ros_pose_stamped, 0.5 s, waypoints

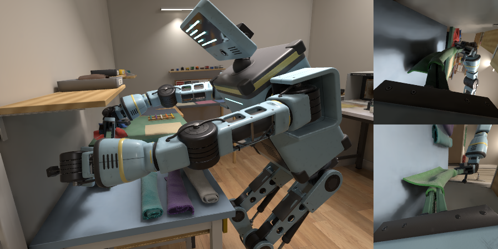R 701 -160 857, 1 90 -43, -17 43 89, 5. L 703 74 856, 0 -91 -41, -19 -40 89, 3. Base. Camera 522 801 1162, -18 -95 -25, -98 20 -5
right_pose: {position: {x: 0.7010, y: -0.1603, z: 0.8565}, orientation: {x: -0.072, y: 0.843, z: 0.530, w: 0.050}}
right_gripper: {position: 0.0054}
left_pose: {position: {x: 0.7035, y: 0.0740, z: 0.8559}, orientation: {x: 0.836, y: -0.081, z: 0.050, w: 0.540}}
left_gripper: {position: 0.0034}
base: {forward: 0.0000, left: 0.0000, turn_left: 0.000}

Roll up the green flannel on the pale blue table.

right_pose: {position: {x: 0.6806, y: -0.1601, z: 0.8426}, orientation: {x: -0.042, y: 0.855, z: 0.516, w: 0.029}}
right_gripper: {position: 0.0041}
left_pose: {position: {x: 0.6835, y: 0.0744, z: 0.8427}, orientation: {x: 0.847, y: -0.072, z: 0.041, w: 0.525}}
left_gripper: {position: 0.0000}
base: {forward: -0.0001, left: 0.0000, turn_left: 0.000}
